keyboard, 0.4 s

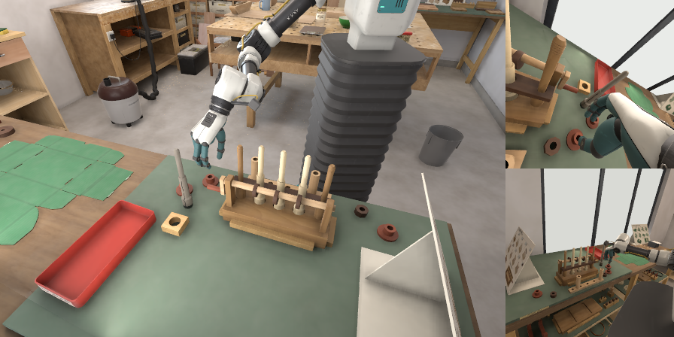R -113 485 615, 0 100 0, -63 0 -78, 37, tips 15 21 124, 24 73 126, 7 73 125, -10 40 66, -22 39 59. Base. Camera 607, 0 65 76, 100 -1 0

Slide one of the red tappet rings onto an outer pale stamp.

> a13 f43 w14
